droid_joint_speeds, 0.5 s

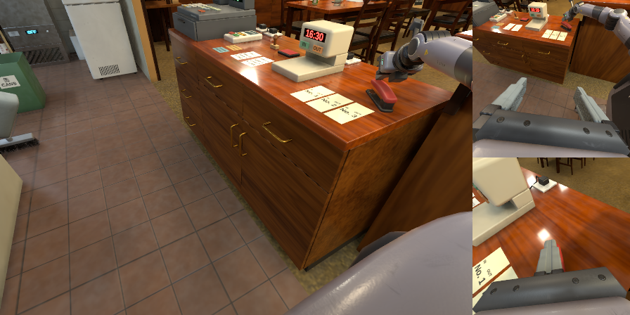R joints 100 67 -109 33 -82 35 2, 544 -795 233, 64 -47 -60, -58 -81 2, 0. L joints 89 34 -40 118 -84 80 7, 364 37 445, 29 -77 -57, -96 -23 -18, 94. Torso joints 196. Camera 132 -42 506, 67 -38 -64, -49 -87 0

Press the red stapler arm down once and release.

[0.12, 0.01, 0.00, 0.02, -0.08, 0.10, 0.01, 1.00, 0.00, 0.00, 0.00, 0.00, 0.00, 0.00, 0.00, 0.00, 0.001]
